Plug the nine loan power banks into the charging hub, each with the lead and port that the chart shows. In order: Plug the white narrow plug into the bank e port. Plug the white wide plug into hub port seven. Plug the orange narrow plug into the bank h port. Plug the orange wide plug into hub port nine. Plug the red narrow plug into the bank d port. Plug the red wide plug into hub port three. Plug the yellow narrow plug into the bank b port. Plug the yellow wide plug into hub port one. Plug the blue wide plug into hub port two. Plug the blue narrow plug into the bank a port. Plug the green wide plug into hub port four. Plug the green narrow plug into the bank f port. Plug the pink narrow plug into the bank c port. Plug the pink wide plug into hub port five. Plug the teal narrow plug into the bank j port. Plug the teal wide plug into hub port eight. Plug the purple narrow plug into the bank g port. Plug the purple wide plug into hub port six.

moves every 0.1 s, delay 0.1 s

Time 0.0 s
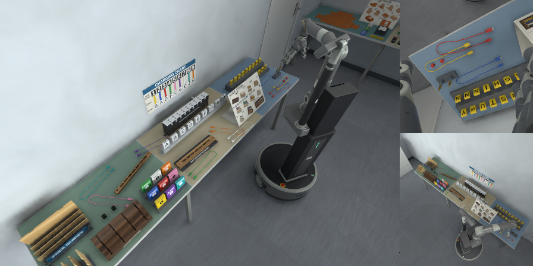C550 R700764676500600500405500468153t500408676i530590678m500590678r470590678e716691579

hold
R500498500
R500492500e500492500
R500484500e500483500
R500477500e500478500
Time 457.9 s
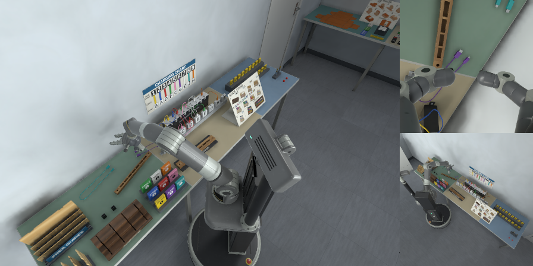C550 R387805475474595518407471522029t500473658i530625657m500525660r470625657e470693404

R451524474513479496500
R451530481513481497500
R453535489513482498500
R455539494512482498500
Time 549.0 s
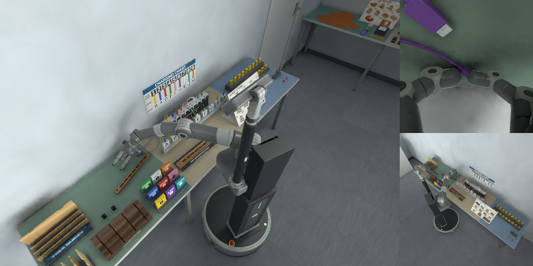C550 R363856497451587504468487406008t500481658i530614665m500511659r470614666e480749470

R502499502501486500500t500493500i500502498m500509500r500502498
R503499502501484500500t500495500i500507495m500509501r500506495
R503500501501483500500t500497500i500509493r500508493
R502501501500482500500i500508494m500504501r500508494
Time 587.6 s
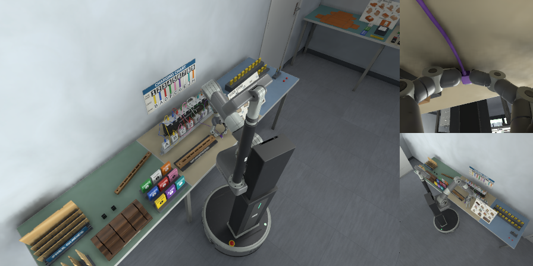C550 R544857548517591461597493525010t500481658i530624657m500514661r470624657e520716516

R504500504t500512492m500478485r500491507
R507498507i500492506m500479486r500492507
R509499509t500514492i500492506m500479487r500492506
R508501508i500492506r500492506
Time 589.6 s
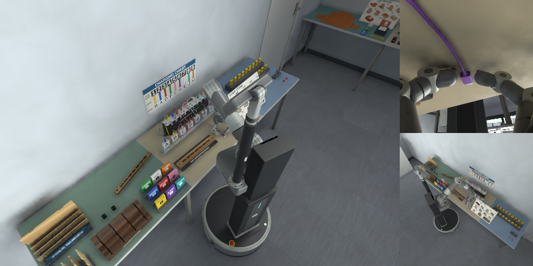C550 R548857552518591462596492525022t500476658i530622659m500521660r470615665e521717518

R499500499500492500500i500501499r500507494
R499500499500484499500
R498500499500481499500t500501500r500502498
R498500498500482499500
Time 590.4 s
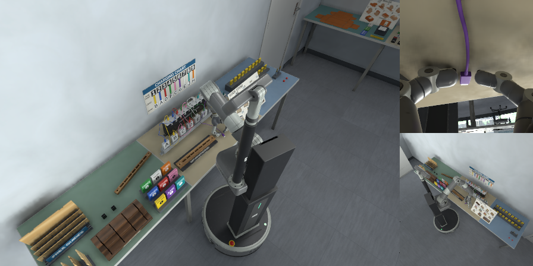C550 R548857551529590469584491553022t500477657i530624657m500522660r470624657e517716514

Rt500503501m500496500
Rt500504501m500495500
Rm500495500
Rt500503501m500495500
Rt500503501m500495500
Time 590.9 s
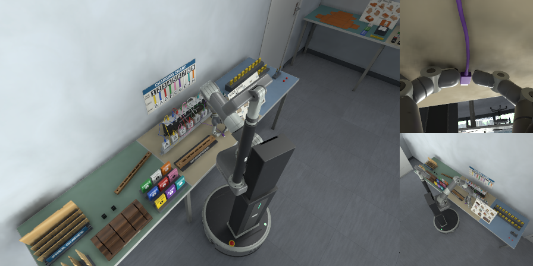C550 R548857551529590469584491553015t500480657i530624657m500518660r470624657e517716514

Rm500495500
Rt500503500m500495500
Rt500501499m500496498
Rt500506496i500495505m500489493r500496504
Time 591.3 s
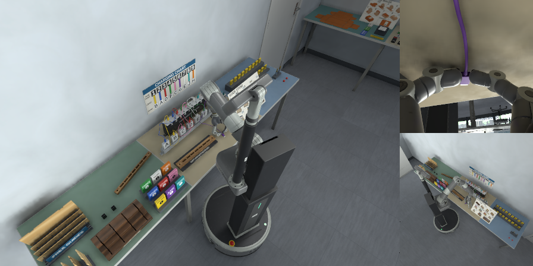C550 R548857551529590469584491553009t500482658i530624657m500514661r470624657e517716514

Rt500510493i500493506m500481487r500493506
Rt500512493i500493506m500479486r500493506
Rt500514493i500490508m500478486r500492506
Ri500492506r500492506
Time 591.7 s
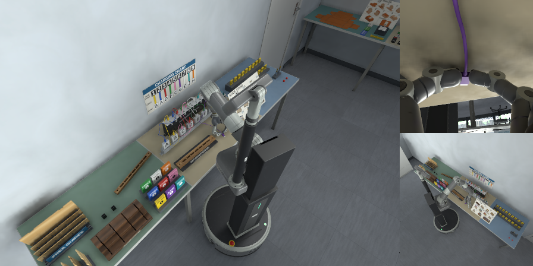C550 R548857552530590469584491553009t500482658i530618663m500513660r470618662e517716514

Ri500492506r500492506
Rr500492505
R500501498t500514492i500493505r500492505
R500495498r500492505
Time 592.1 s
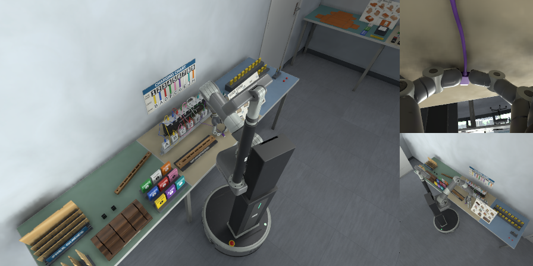C550 R548857552530590469584489553008t500482658i530615666m500513660r470609669e517716513

R499486499r500492505
R498475500t500514491r500492504
R497466502501500502500t500511493m500483490
R493459503504499505500t500509494i500501499m500486492r500496502
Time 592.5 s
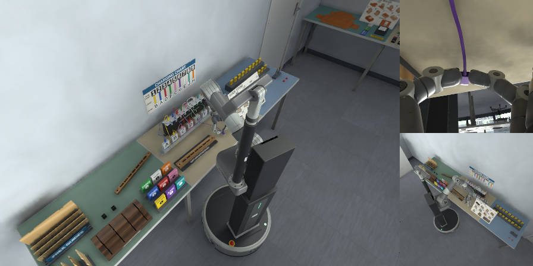C550 R547849552529591469584490553008t500482659i530606672m500513660r470599675e518712511

R491454504507498507500t500508495m500488493r500496502
R488451505510497509500t500509494m500487492
R486451506511497511500t500510494m500484491r500498501
R486451507512497511500t500507495m500489494r500498500
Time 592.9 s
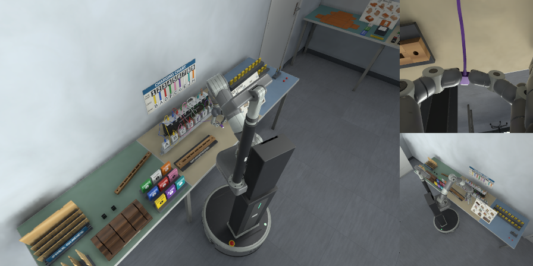C550 R542828554519597483584494555008t500482659i530602674m500513660r470595677e526694499

R486452508513497512500t500508495m500488493r500499500
R483453510514496513500m500489494r500499500
R482455512514496513500
R480457515514496513500t500509494m500487492r500501500
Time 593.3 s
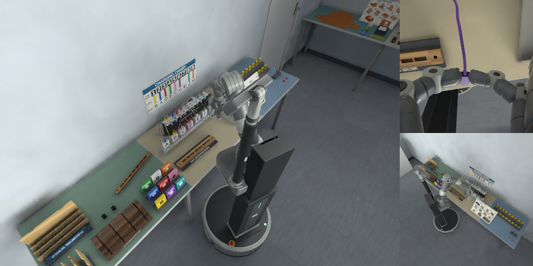C550 R535807558500600504581497558008t500482659i530602674m500513660r470593677e542677482

R479459519514496514500t500510494i500506496m500484491
R477463522515496514500t500512493m500483490
R476466525515496514500t500513492m500481488
R476471531515496515500t500514491m500479487
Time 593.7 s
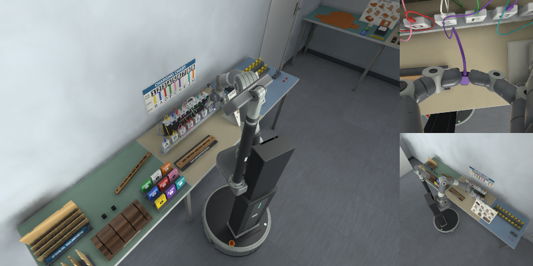C550 R525790568480595525577500563008t500482659i530603674m500513660r470595677e557669472

R478477536515496515500
R483485539514497513500
R487493538512497511500
R489498537511497510500
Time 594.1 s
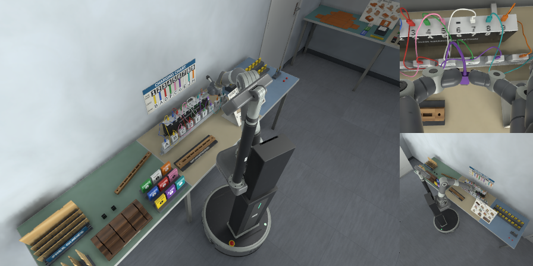C550 R516781584460582542574501568008t500482659i530603673m500513660r470594677e560669473

R491502537511498510500
R492505536511498510500
R489509538511498511500e491516535
R484513541512497511500
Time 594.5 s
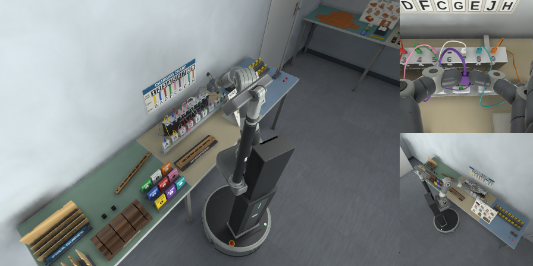C550 R511781600448568551571500571008t500482659i530603673m500513660r470594677e558673485

R478518541512497511500
R473521537511498510500
R468524527509499509500
R464526514508499508500
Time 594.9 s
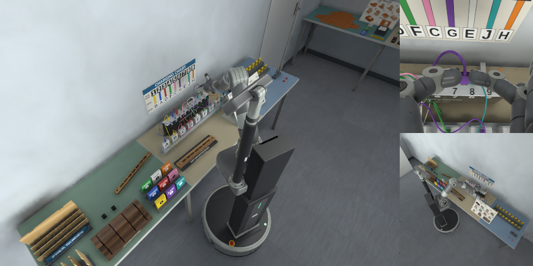C550 R501789616437552558567499574008t500482659i530603673m500513660r470594677e552684502

R465525498506499505500
R471522484
R477519478
R483520480t500513492m500482489
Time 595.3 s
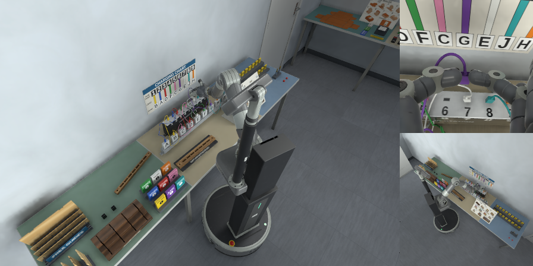C550 R487798614434544560566498575008t500482659i530603673m500513660r470594677e544692510

R488520487t500509494i500504498m500487493r500498500
R492518492500500501500t500507495m500490495
R496513495t500508496m500488494r500499500
Rt500509495i500502498m500486492r500499501
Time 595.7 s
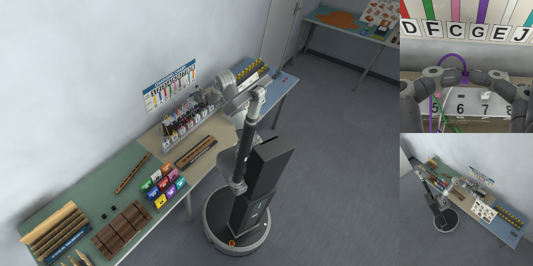C550 R482806609434544561567498574008t500482658i530606672m500513661r470595676e538695510

Rt500510495i500501499m500484491
Rt500512493i500499500m500482489r500498501
Rt500513492i500496502m500479487
Rt500514491i500499500m500478486r500502499
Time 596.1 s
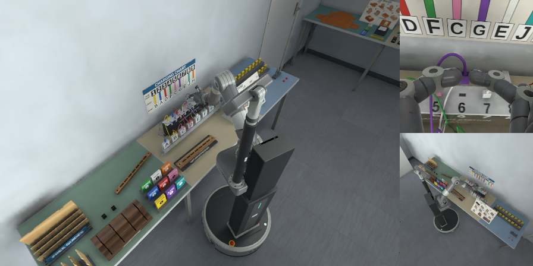C550 R482806609434544561567498574008t500482659i530606671m500513661r470596675e537696510

Ri500512492r500513493
Ri500512492r500513493
R500501500i500512492r500513492
Ri500511491r500512492
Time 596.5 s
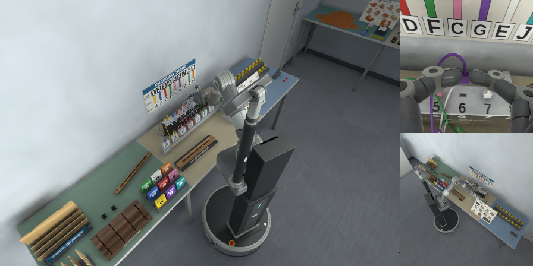C550 R482807609434544561567498574008t500482659i530614666m500513661r470608670e537696510

Ri500510492r500512491
Ri500508493r500512491
Rr500510492
hold
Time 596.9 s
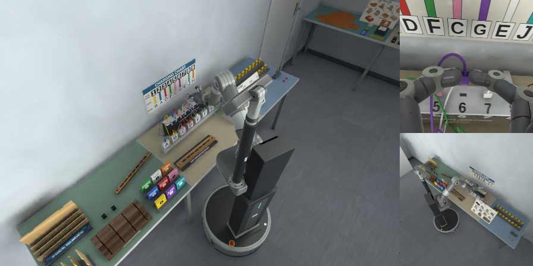C550 R482807609433544561567498574008t500482659i530625657m500513661r470621660e537696511

hold
R500509500
R501519499500499501500
R501523499500498501500
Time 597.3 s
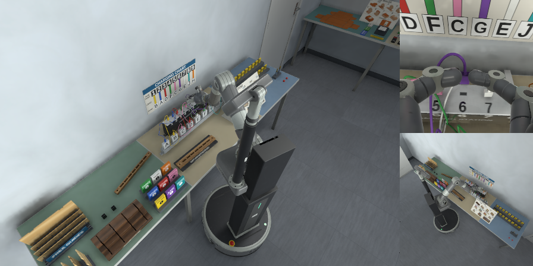C550 R482810608433544560566499575008t500482659i530626656m500513661r470626656e537697511

R502521500500498501500
R501514499
R500507500
R499504500
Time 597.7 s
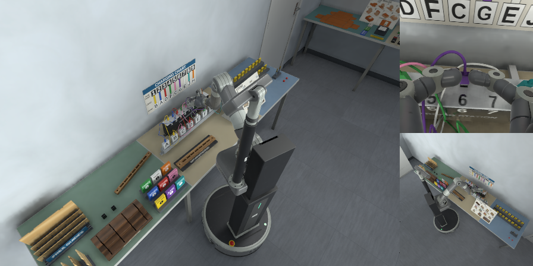C550 R482817608431543559565499576008t500482659i530626656m500513661r470626656e535703516

R500503500
R500503500
R500504500
R500504500
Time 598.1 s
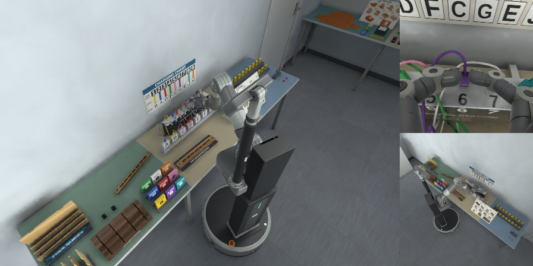C550 R482818608431543559565499576008t500482659i530626656m500513661r470626656e534704517

R500504500
hold
hold
R499503500495500495500t500504498i500499501m500496498r500498502
R498503500490500489500t500509495i500496504m500488493r500495504
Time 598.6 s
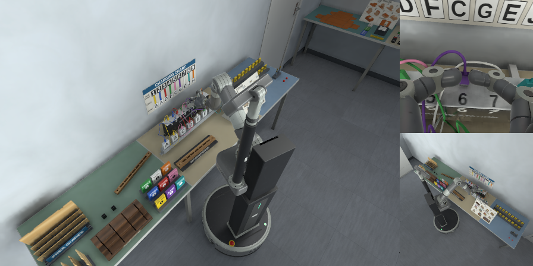C550 R482818608431542559565499576008t500482659i530626656m500513661r470626656e534704517

R498502499488501486500t500514492i500492507m500480488r500492507
R498502500488502486500t500516491i500491507m500477485r500492507
R499502500489501488500i500492506r500492506e515491499
R499502500491501490500i500492506r500492506e519494504
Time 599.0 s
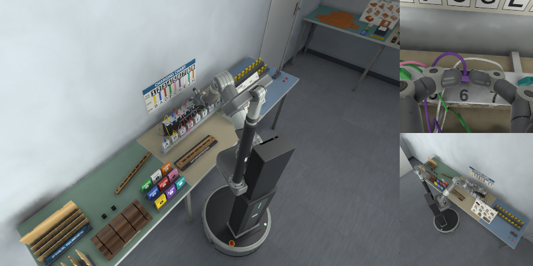C550 R482819608442563552566499575008t500482659i530619662m500513661r470620661e536698513

R500502501493501491500i500492505r500492506
R499501501494501493500i500492505r500492505
R499502501494501494500i500492505r500492505
R499502502494501494500i500492505r500493504
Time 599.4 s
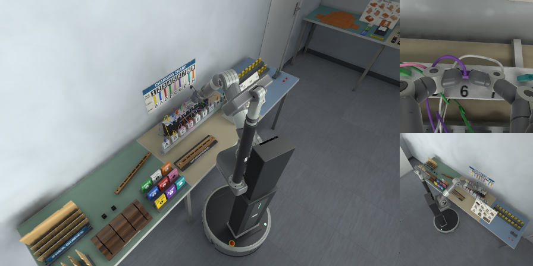C550 R482819608451575545567499574008t500482659i530609669m500513661r470611668e542696514

R499502501495501493500i500492505r500492504
R500503501496501494500i500492504r500492504
R500505500498500496500
R500508500500500497500i500496502r500493503
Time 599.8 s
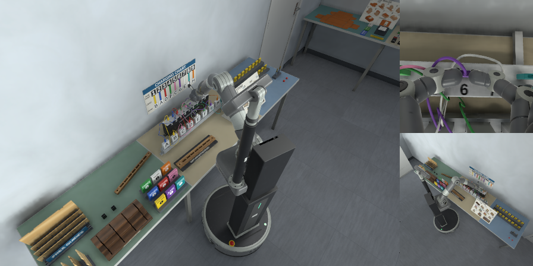C550 R482819608459582540568498574008t500482659i530600674m500513661r470602673e534698510

R500510500i500497501
R500512500501500498500
R500514500501500498500
R500515500
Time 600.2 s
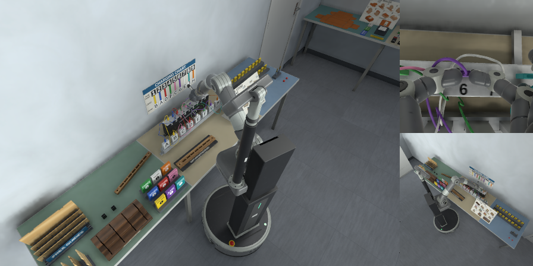C550 R482819608461583541567495574008t500482658i530595676m500513661r470596675e532698509

R499514500500500499500
R499513500
hold
hold
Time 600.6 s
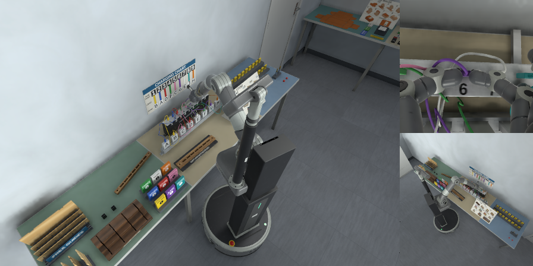C550 R482821608462582542567494574008t500482658i530595676m500514661r470596675e531699510

R500508500
R500503500
R499501500
R499500500
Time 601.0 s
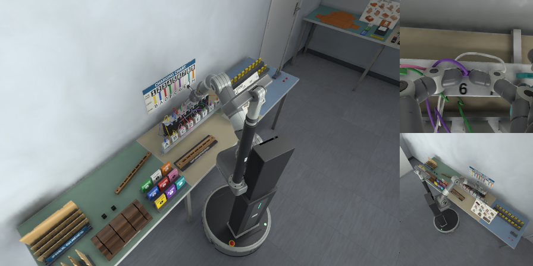C550 R482820608462583541567494574008t500482659i530595676m500514661r470596675e531698509

hold
Rt500514492i500499501m500478487r500498501
Rt500512493m500481489
Rm500482489
